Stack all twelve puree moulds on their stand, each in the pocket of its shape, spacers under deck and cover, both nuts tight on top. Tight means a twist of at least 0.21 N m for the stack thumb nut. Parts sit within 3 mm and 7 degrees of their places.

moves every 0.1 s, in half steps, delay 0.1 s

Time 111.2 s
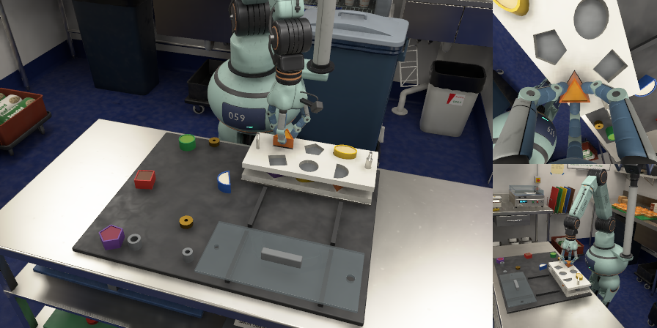C538 R527649474500600498402500478025t500480646i517510646m482511646e514524534

R500504500
R500506500
R500510500
R500512500
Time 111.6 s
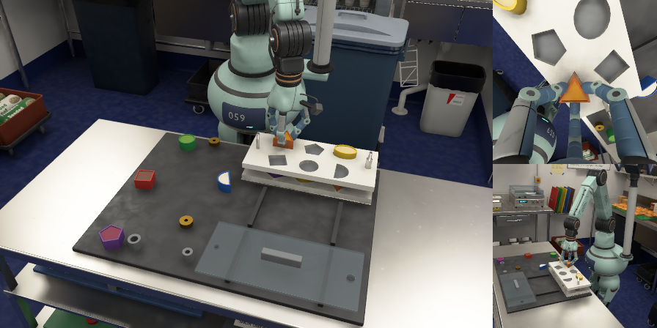C538 R527651474500600498402500478025t500480646i517510646m482511646e514525533

R500512500
R501508502
hold
hold
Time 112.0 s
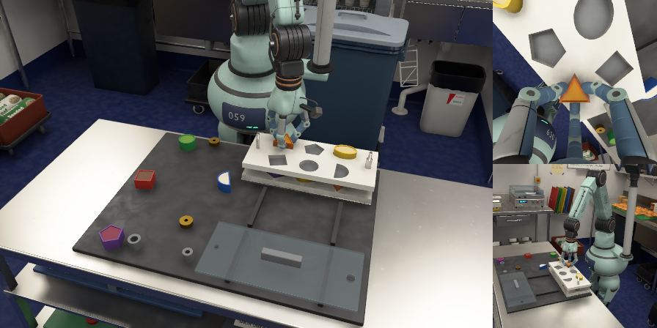C538 R527652474500600498402500478025t500480646i517510646m482511646e514525532

hold
Rt500505498i493496497m507496497
R500500500500502500500t500499500i499500500m501500500
R500498500500504500500t500498500i502501500m498501500
R500496500500506500500t500496500i503502500m496502500
R500486500t500494500i506504500m494503500
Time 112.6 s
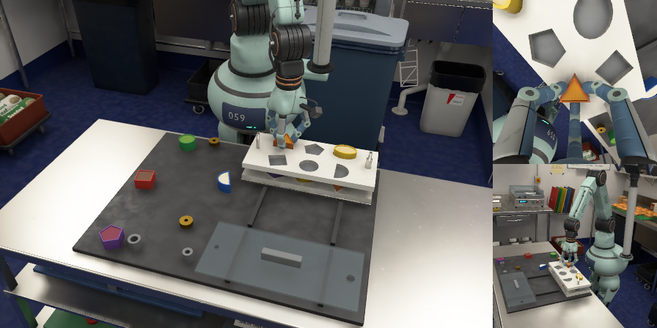C538 R527652474500600498402500480029t500478647i519511647m480512646e514525533

R499472498500502500500i506503500
R492456493500502500500i504502500m498501500
R481446482500504500500
R455448461498506501500
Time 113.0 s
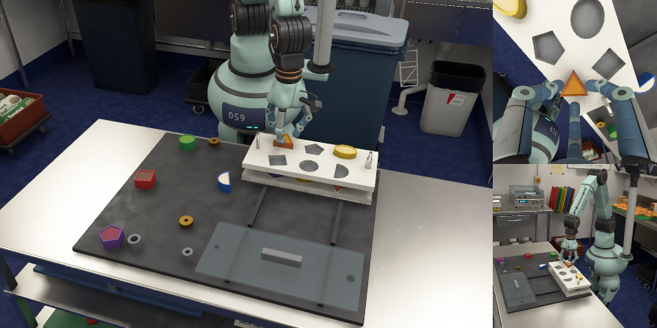C538 R526645473500600498402500482040t500472647i524514647m476514646e512523537

R431458440498510501500
R413478423498514501500
R405496416498514501500
R404508418498514501500
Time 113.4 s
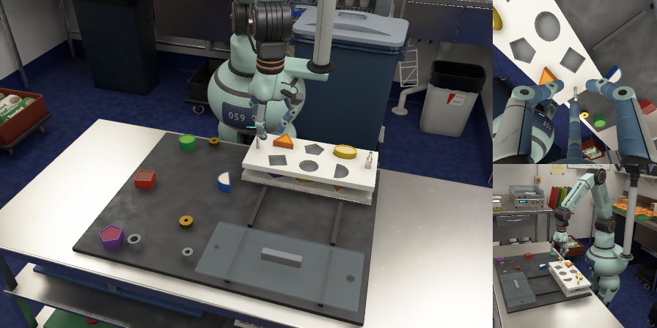C538 R508638457500600497400500491040t500472647i524514647m476514646e507526531

R402516416497516502500
R402518416497516502500
R402520416496514501500
R402520416494514502500
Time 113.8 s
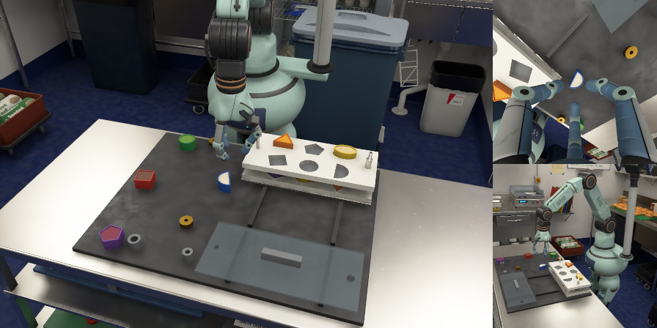C538 R489640441499600496400499502040t500472647i524514647m476514646e499536517

R402520416495514504500
R404518415497514502500
R404522415496514501500
R404526415496516501500
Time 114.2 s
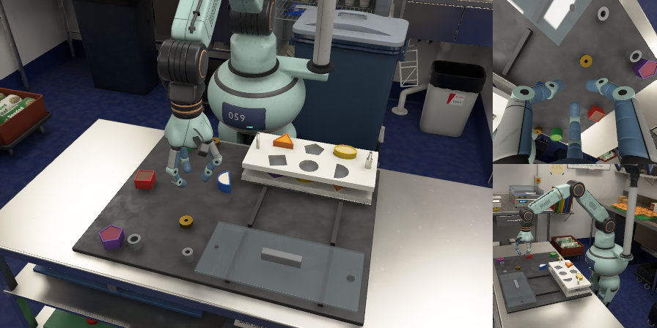C538 R468644423498600494401499512040t500472647i524514647m476514646e489552503

R407532418496516501500
R418540427494512502500
R432546438495510504500
R458544462497506502500
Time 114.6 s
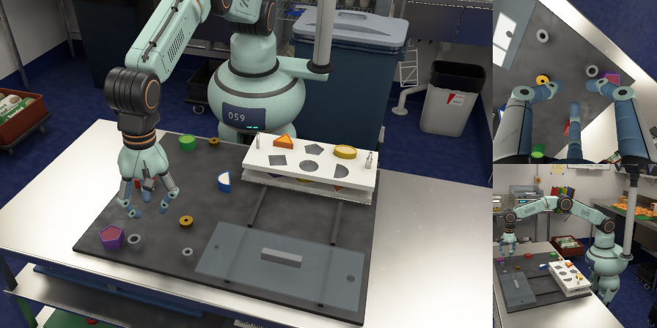C538 R447652406497600492403499523040t500472647i524514647m476514646e479578492

R479538479
R490524490
R496516495
hold
